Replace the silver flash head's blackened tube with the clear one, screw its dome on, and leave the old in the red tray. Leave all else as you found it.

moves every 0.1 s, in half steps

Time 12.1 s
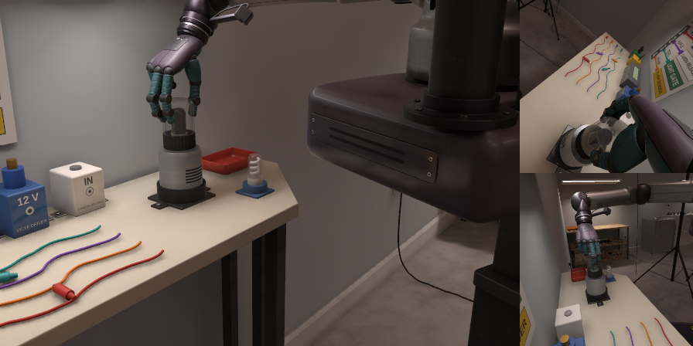C518 R464554502500600500438500422047t517515624i525576625m508578625r490543556l478542551e557495496

R499496506500380500500
R498496504500422500500
Ri496477494
R499496503500490500500
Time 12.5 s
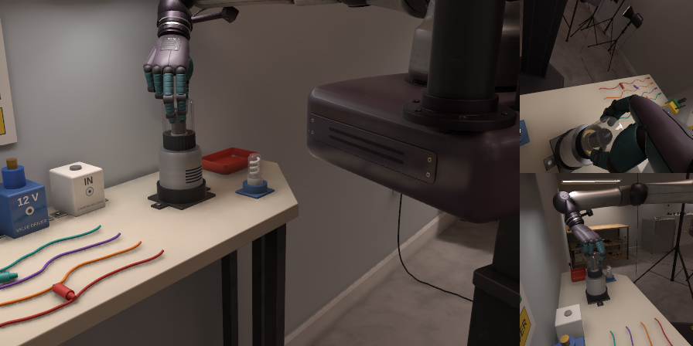C518 R464554502500600500495500400047t517516624i525576626m508579625r490543556l478542551e541495494

hold
hold
R502498499
hold
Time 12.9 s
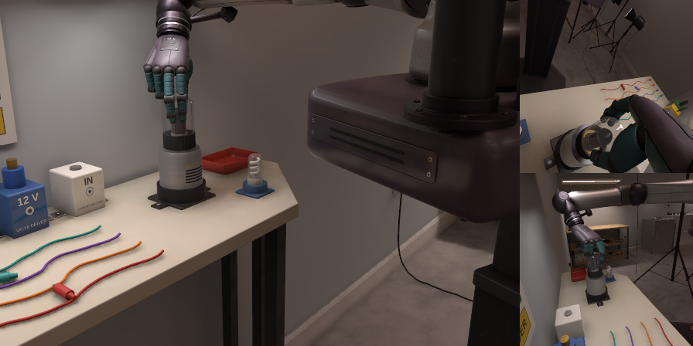C518 R464554502500600500498500400047t517516624i525576625m507579625r490543556l478542551e540495494

hold
hold
R502498499
hold
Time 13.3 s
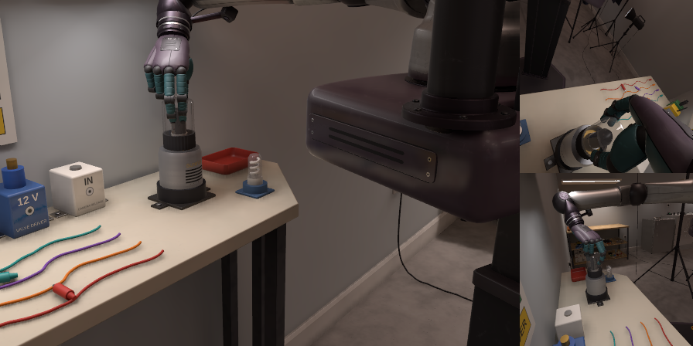C518 R464554502500600500498500400047t516516624i524576625m507579625r490543556l478542551e541495494

hold
hold
R502498499
hold
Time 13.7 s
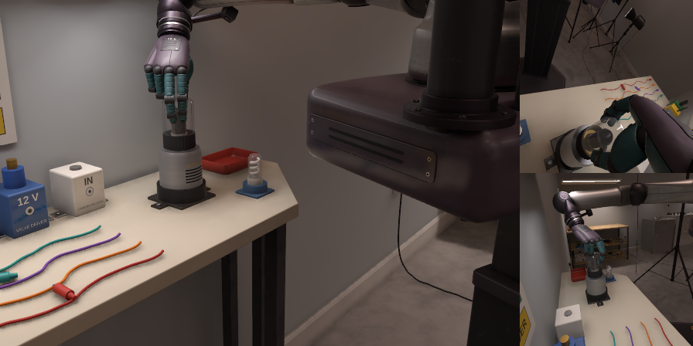C518 R464554502500600500497500400047t516516624i524576625m507579625r490543556l478542551e541495494

hold
hold
R498498501t501537489i497480495m499479493
R497496502500502500500t500518497i499491499m500490498
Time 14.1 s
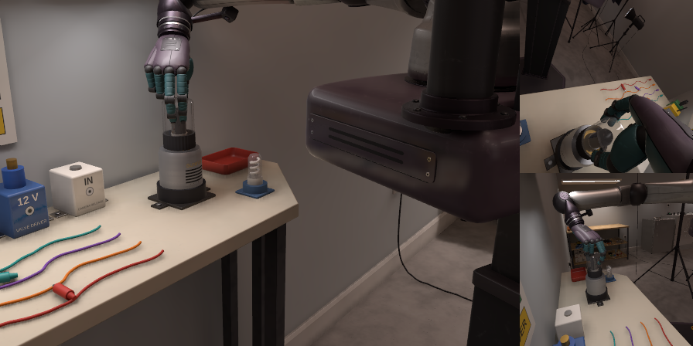C518 R464554502500600500497500400047t515516624i524576625m507579625r490543556l478542551e541495494

Rt500499500i500501500m500501500
R497496502t500497500i500502500m500502500
R498498501500502500500t500496500i499504500m500504500
R500498500500504500500t499488499i499510499m500510499r500499502l500499501
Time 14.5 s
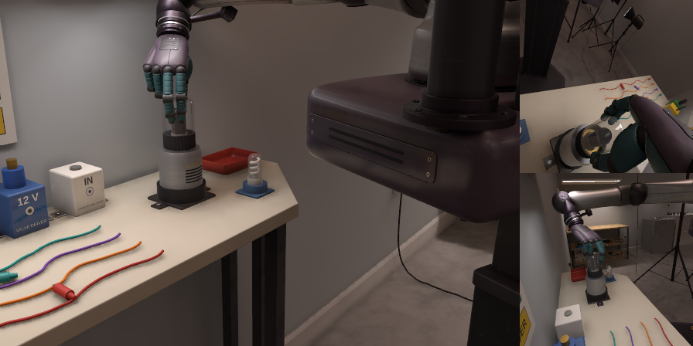C518 R463553503500600500497500400053t516513624i525580626m507582626r490543556l478542551e540495494

R502498499500514500500t499491499i499510499m499510499r500498506l501498505
R503498498500528500500t499496500i499506500m499504500r500499505l500498504
R503498498501564502500t500501500i500499500m499497500r500499503l501498506
R503500498501598502500t500503500r500500502e605494514
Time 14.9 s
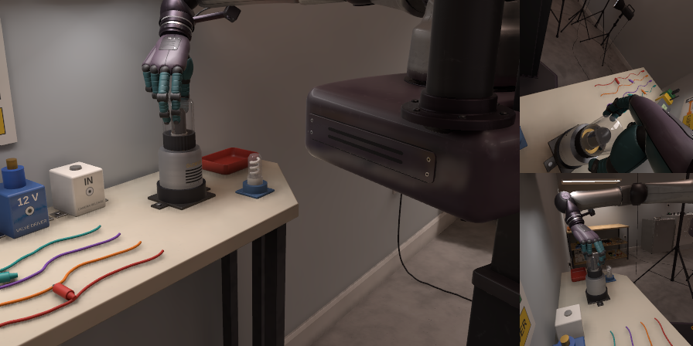C518 R463554502500600500480500402068t515505624i524588625m506589625r490541561l478539555e545494495

R504500499501622502500t500502500l501500504
R504498499498632501500r500500502l500500502e631470500
R503496498499634503500r500500502
R502496496499632503500l500500501
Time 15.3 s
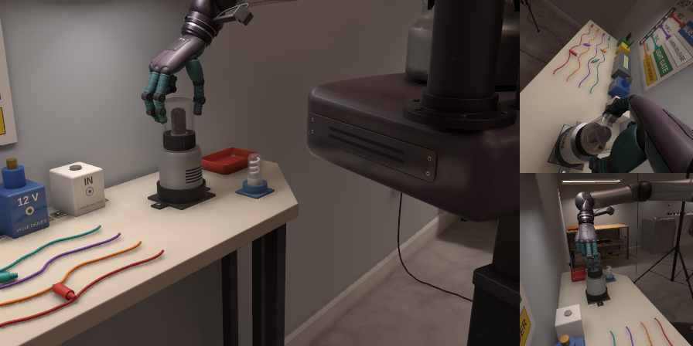C518 R463554503501600500419501442064t515507624i524586625m506586625r490541563l479539559e566489496

R502498496499620503500r500500502e550380470
R502500496499608503500
R501500497501594502500
R501498497501576502500r500499501
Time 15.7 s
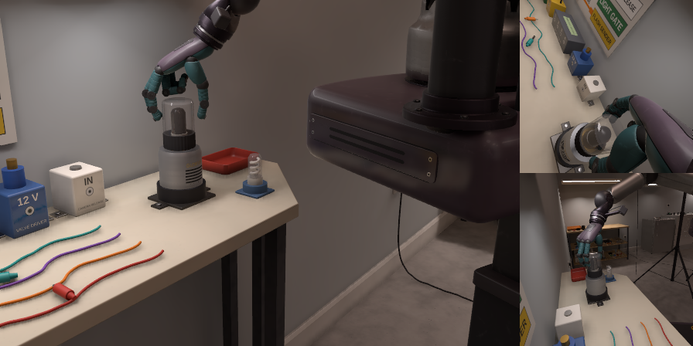C518 R464554503501600500400501499064t515507624i524586625m506586625r490541565l479539560e570465489

R501498497501558502500
R502498496501548502500
R503498498501546502500e393398417
R502498499500544500500
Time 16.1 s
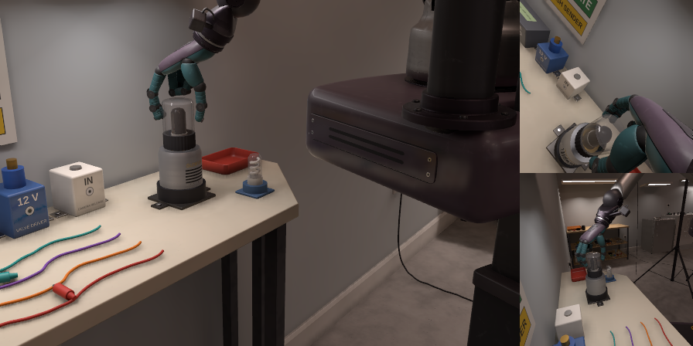C518 R464554502500600500407500537064t515507624i524586625m506586625r490540566l479539560e553443477

R502498499500544500500
R502498499500542500500
R500492500501542502500
R501492502501542502500
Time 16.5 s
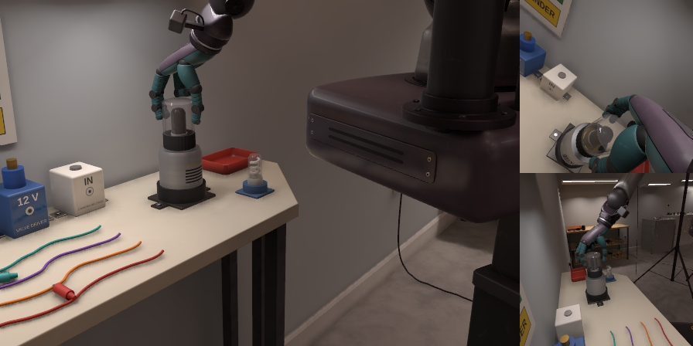C518 R463555502500600499419501559064t515507624i524586625m506586625r490540566l479539560e530432457

R504492502502542499500
R504494502502542499500
R504498502502542499500
R503500501502554499500
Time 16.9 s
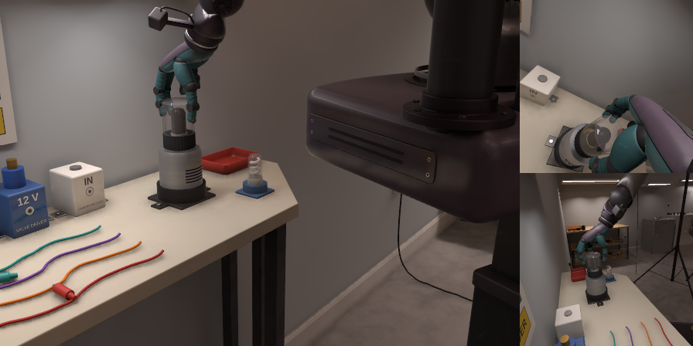C518 R463554502500600499434500576064t515507624i524586625m506586625r490540566l479539560e515431441

R503500501502572499500
R502498499502592499500
R502498499502608499500
R502498499502622499500
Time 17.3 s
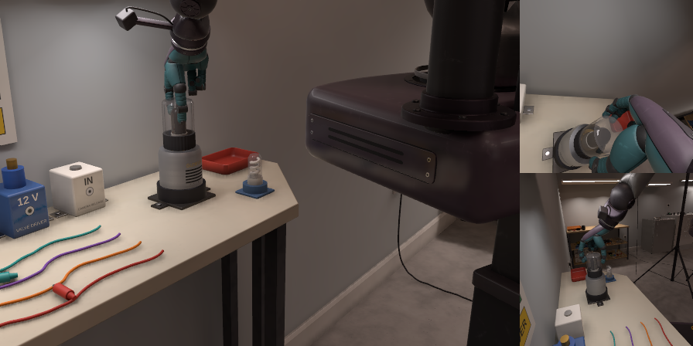C518 R463554503500600500481500598064t515507624i524586625m506586625r490540566l479539560e501436425

R504498499502630499500
R503500498501634497500
R503500498499634498500
R502502496499634498500
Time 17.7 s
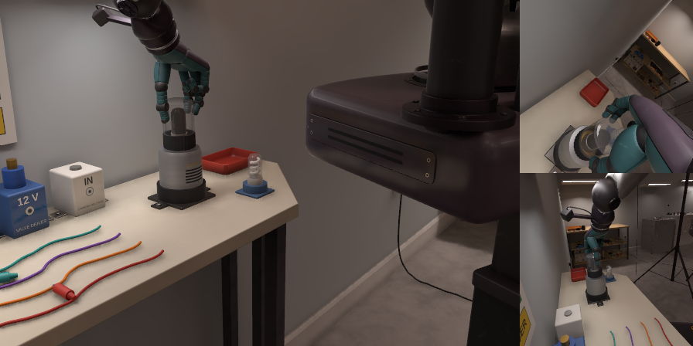C518 R463553503499600501548500588064t515507624i524586625m506586625r490540566l479539560e489447420

R505502497499632498500
R505502497497632499500
R506500498497634499500
R506500501497626499500
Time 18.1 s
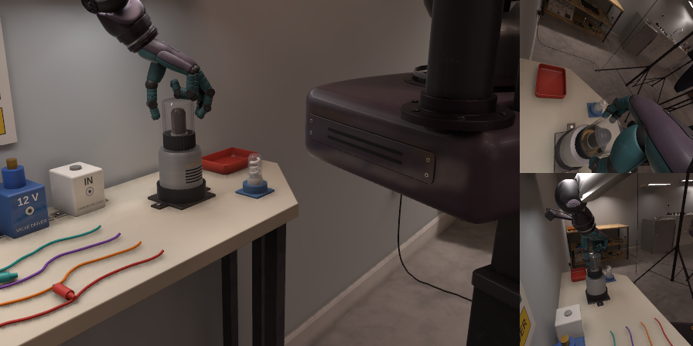C518 R463553502499600501598500518064t515507624i524586625m506586625r490540566l479539560e483461430

R506500501497590499500
hold
hold
hold
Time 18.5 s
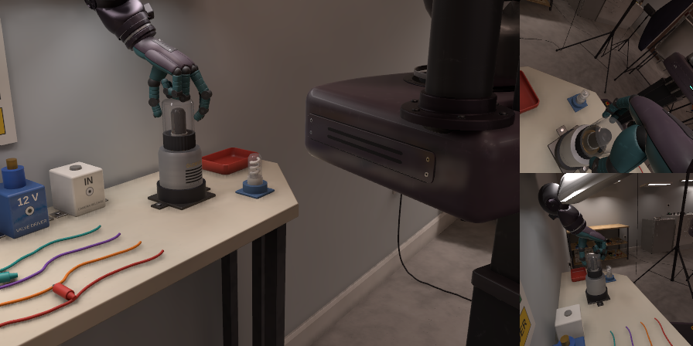C518 R463553503500600501598500479064t515507624i524586625m506586625r490540566l479539560e483468439

hold
hold
hold
Rt500506500i500494500m500495500
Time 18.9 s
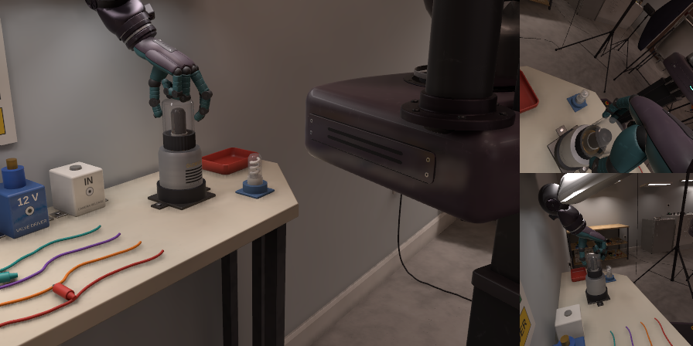C518 R463554503500600500598500479064t515507624i524586625m506586625r490540566l479539560e483468440

R503498498500498500500
Rt500506500i500494500m500495500
R503498498500498500500t500505500i500495500m500495500
R504498499500498500500t500500501i500495500m500495500
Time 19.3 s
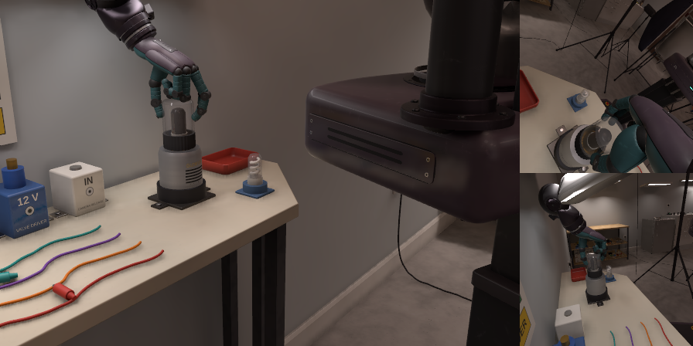C518 R463554502500600500598500480053t515512624i524580625m506581625r490540566l479539560e483468439

Rt500499500i500499500m500495500
Rt500509500i499497500m500497500
R502500499500492500500t502527495i499490498m500491497r500500498l500500498
R502500499500454500500t503541489i498482497m500484495r500500497l501500497
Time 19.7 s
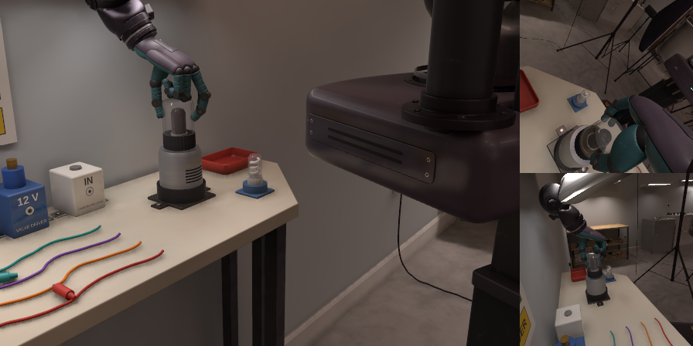C518 R463554503500600500598500481050t515513625i524578625m506579625r490540566l479539559e483467439

R502498499500410500500t504543487i498480496m500481494
R504498499500380500500t503543485i498478495m499478493r500500497l501501497
R504498499500368500500t503543486r500500497
R504498499500364500500l500500498
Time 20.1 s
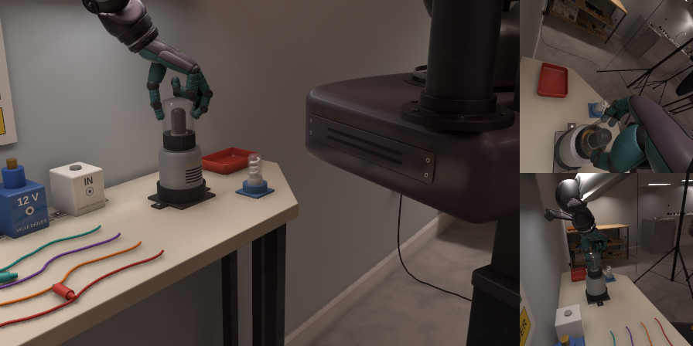C518 R463554503500600500595500531047t516515624i524577625m506578625r491540562l479540556e484457427

R506498498502362499500r499500497l500500498
R506498498502362499500
R506498498502364499500t503544485r500501497l500501498
R506498498500364500500
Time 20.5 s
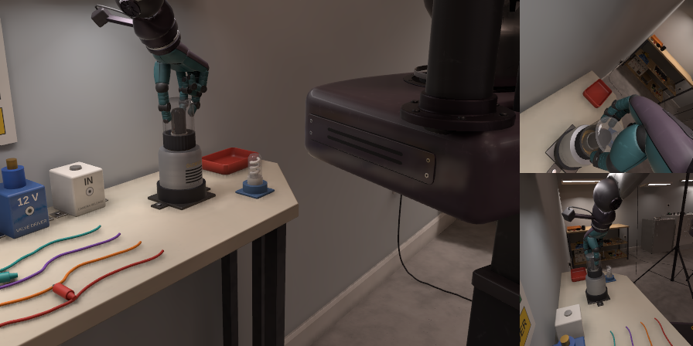C518 R463553503500600500533500594047t516514625i524576625m505577625r490540559l479540553e492444419

R506498498500368500500
R506500498500382500500t501544485m501480494r499501498l500501498
R506500498501398502500
R507500500501410502500
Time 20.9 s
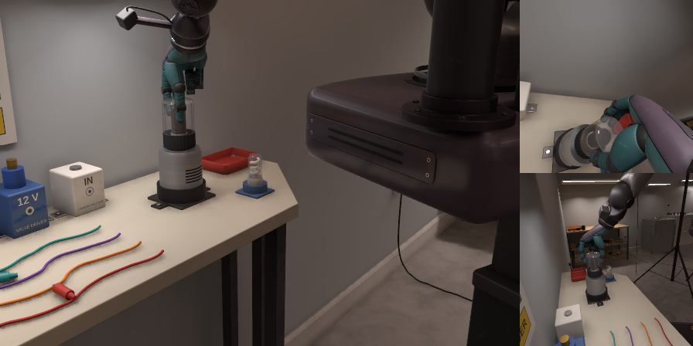C518 R463553502501600500462501592047t517515625i525577625m507578625r490541556l478541551e504433430

R507500500501424502500r500502499
R507500500500438500500
R507500500498448501500
R507502500498452501500
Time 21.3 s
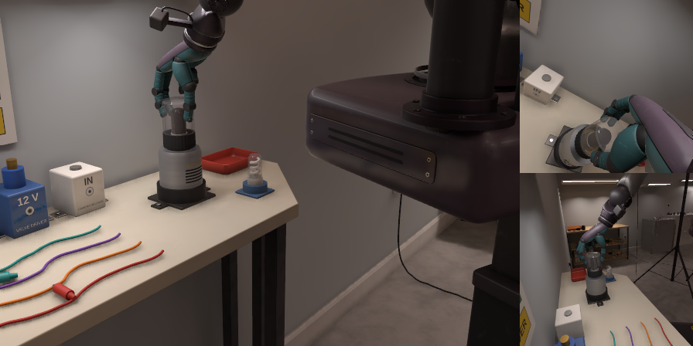C518 R463553502501600500428500570047t515515624i525577625m507578625r490543556l478542551e521430448

R507502500498454501500
R507502500500454500500
R506502501500450500500
R507500503498446501500e666606635
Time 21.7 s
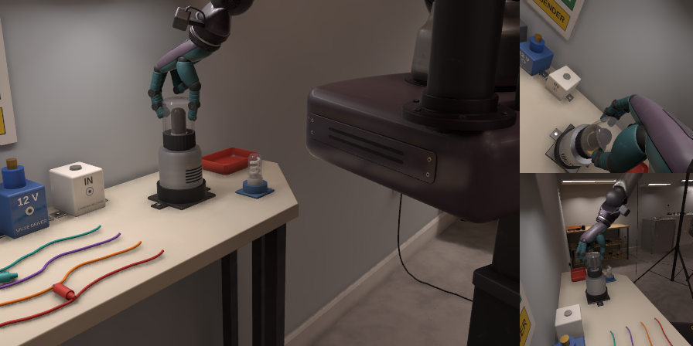C518 R463553502501600501411501546047t514515624i525577625m507579625r490543556l478542551e543436468

R507500503498442501500
R505498504498442501500
R505498504498434501500
R505498504498418501500
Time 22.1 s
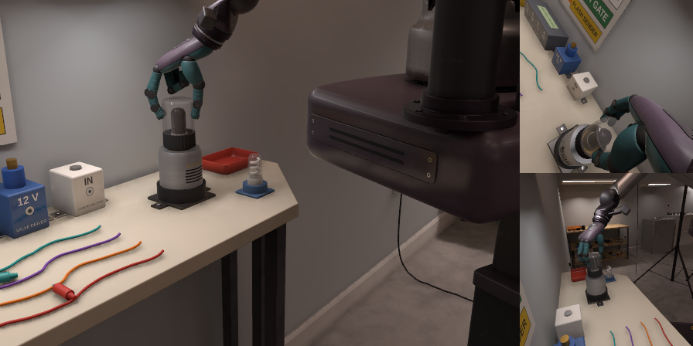C518 R463553502501600501401501513047t514515624i525577625m507579625r490543556l478542551e566458486

R505496504498402501500
R505494504498386501500t505543485m499478493e499664546
R503494505498374501500
R503494505497366499500
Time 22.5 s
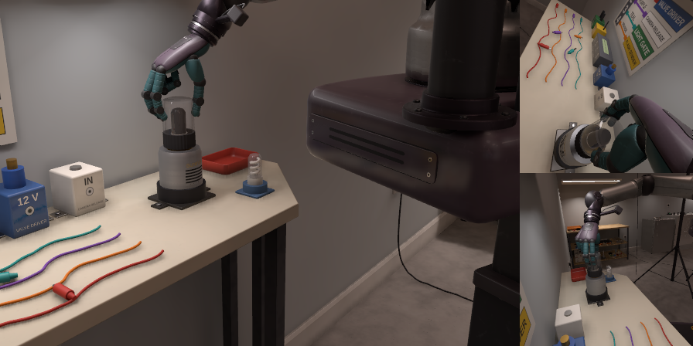C518 R463553502500600501413501451047t516515625i525577625m507578625r490543556l478542551e569485495

R504492502497364499500e378562508
R504492502497364499500e359540497
R504490502497370499500e359520485
R503490501499404498500e391506483
